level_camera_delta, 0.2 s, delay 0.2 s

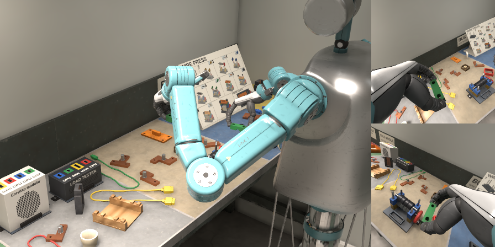R 205 823 1662, -19 93 -32, -87 0 50, 54, tips 15 12 124, 24 81 126, 7 82 125. L -26 654 1367, 26 93 27, 73 0 -68, 54, tips 15 -11 124, 24 -80 125, 7 -81 125. Base. Camera 1002, 1 44 90, 100 -1 0

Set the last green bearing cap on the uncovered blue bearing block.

R471523487501518500485t502527495i499486498m499486497 L500500500500500500485t501473495i499514498m499514497 B500500500
